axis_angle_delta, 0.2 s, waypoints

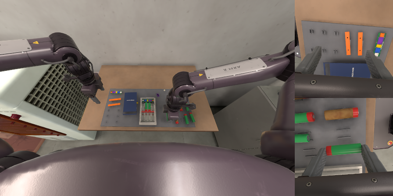R 344 -128 68, 1 0 -100, -100 2 -1, 63. L 432 268 159, 0 0 -100, 100 -2 0, 80. Base. Head 0 58. Camera 124 0 625, 53 0 -85, 0 -100 0

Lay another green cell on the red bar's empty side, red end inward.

right position: 0.3 3.8 0.1; rotation: -0.03 -1.00 0.00 1.2; gripper: 5.8
left position: 0.0 0.1 0.0; rotation: -0.93 0.37 0.01 0.1
base: 0.0 0.0 0.0
